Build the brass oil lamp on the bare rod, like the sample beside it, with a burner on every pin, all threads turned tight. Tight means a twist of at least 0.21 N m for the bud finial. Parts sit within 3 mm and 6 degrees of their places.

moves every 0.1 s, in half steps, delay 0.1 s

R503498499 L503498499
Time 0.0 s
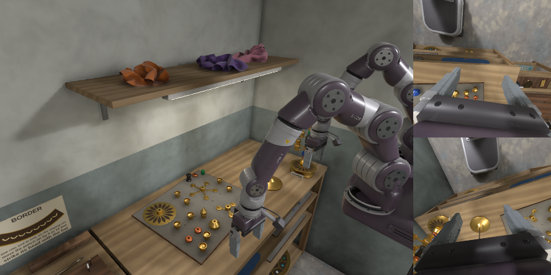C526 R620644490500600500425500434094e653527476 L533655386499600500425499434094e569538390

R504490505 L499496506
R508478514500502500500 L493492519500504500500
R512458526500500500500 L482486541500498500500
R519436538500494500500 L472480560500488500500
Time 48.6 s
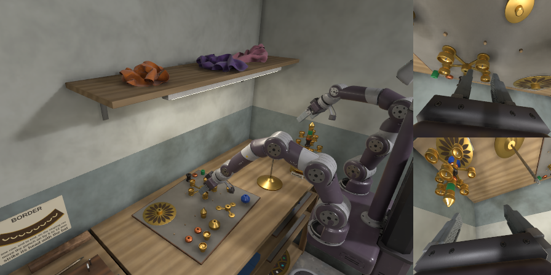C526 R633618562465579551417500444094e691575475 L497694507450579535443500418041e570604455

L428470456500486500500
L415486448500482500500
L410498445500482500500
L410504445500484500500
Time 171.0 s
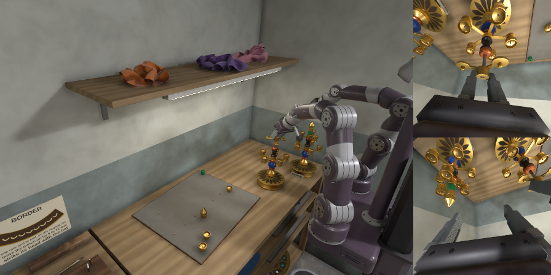C526 R633618562465579551417500444094e691573475 L593637545478579557406500465027e613574447

L499504497
hold
hold
L501498498
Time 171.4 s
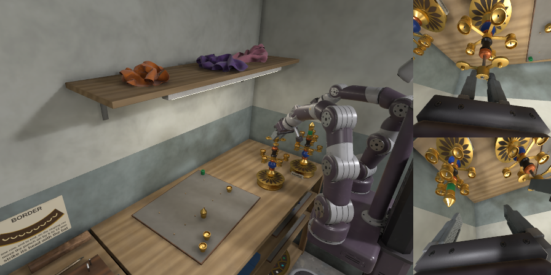C526 R633618562465579551417500444094e691573475 L593638545478579558406500465027e613574446

hold
L501500498
L499510497
L499524497
L499534497
L502536497
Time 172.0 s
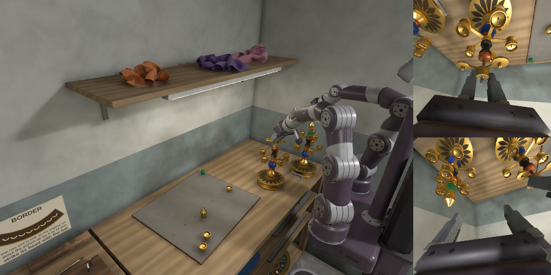C526 R633618562465579551417500444094e691573475 L593643545478579558406500465027e613575448

L502528497
L499518497
L499508497
hold
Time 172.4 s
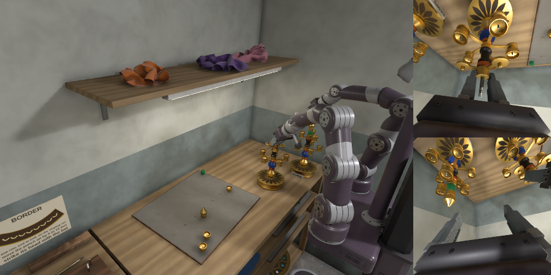C526 R633618562465579551417500444094e691573475 L593647545478579558406500465027e613575449

hold
L498498499500500500500
hold
hold
L501498498
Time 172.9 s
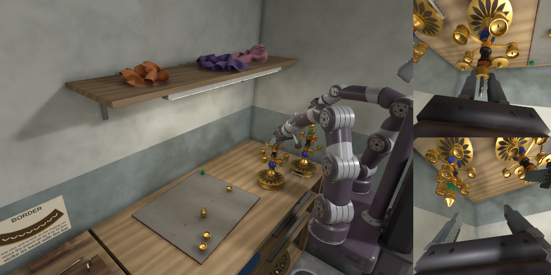C526 R633618562465579551417500444094e691573475 L593647545478579558406500465027e613575449

L501498498500500500518
hold
hold
hold
